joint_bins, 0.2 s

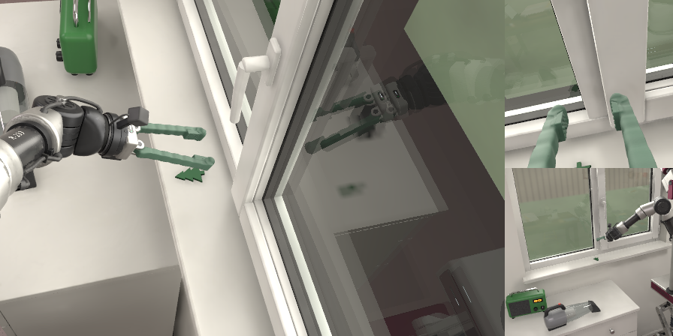R joints -60 20 2 107 -84 54 -61, 495 410 372, 90 0 -44, 0 -100 -1, 46. Torso joints 261. Camera 297 -119 1174, 29 49 -83, 95 -28 16

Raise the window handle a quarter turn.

120 119 124 146 98 146 153 123 128
